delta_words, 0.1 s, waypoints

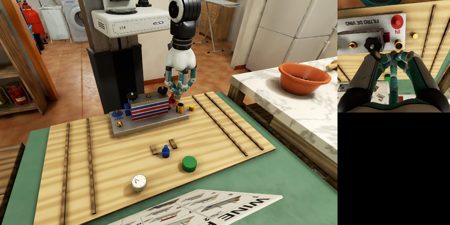R 44 326 541, -1 100 0, 81 0 -59, 16, tips 0 -16 146, 15 -5 147, 9 13 146, -10 13 146, -15 -5 147. Base. Camera 481, 2 63 78, 100 -3 0

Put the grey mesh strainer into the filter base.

R right 15 down 15 away 15 tipaway 0 close 14t500515491i478508485m488482487r513482486l521507486 B499500500
